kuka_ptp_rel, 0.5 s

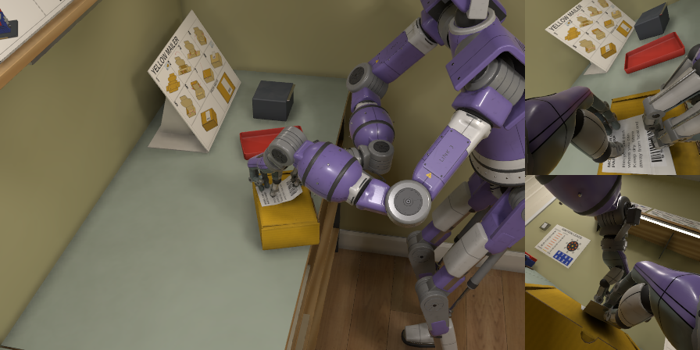R joints 66 11 -98 100 -51 -82 97, 470 128 921, 79 19 -58, 56 13 82, 0, tips 15 42 124, 24 51 126, 7 53 125, -10 43 56. L joints 62 35 -36 93 62 -72 -20, 546 139 909, 0 0 -100, -62 78 0, 19, tips 15 -30 125, 24 -64 125, 6 -64 125, -10 -40 66. Torso joints 463. Base. Camera 481 1386 1921, 5 -79 -61, -100 -3 -4

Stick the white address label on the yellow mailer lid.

R: PTP_REL {A1 0.08, A2 -0.03, A3 0.08, A4 -0.12, A5 0.11, A6 0.12, A7 0.02}
R: SET_thumb({thumb_x 1.4, thumb_y -0.3, thumb_z -0.6})
L: PTP_REL {A1 -0.65, A2 -0.49, A3 -0.33, A4 -1.26, A5 -0.41, A6 1.25, A7 -0.96}
L: GRIP(20.5)
L: SET_middle({middle_x 0.0, middle_y -1.0, middle_z 0.6})
